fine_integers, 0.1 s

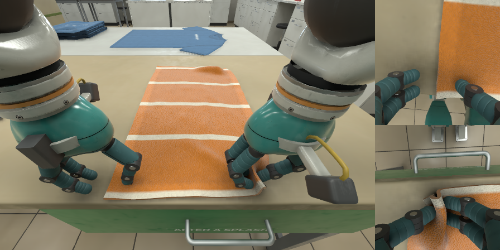R 312 -114 208, 0 0 -100, 0 100 0, 8, tips 0 -11 139, 12 15 143, -12 14 143. L 305 129 215, 0 -1 -100, 6 -100 1, 44, tips 0 31 145, 12 -30 147, -12 -30 146. Base. Head 0 43. Camera 191 0 438, 73 0 -68, 0 -100 0
31184,-11405,20820,-42,31398,-9,790,0,-1071,13918,1152,1450,14251,-1151,1407,14269,30463,12950,21475,31351,956,-3,4443,0,3130,14544,1152,-3045,14657,-1151,-3001,14646,0,0,0,-8,7488

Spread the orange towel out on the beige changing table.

31184,-11905,20820,-42,31393,-10,1287,0,-1571,14318,1152,1497,14392,-1152,1438,14404,30464,13349,21475,31350,962,-4,4448,0,3115,14546,1151,-3076,14650,-1152,-3078,14658,-1,11,0,-8,7480
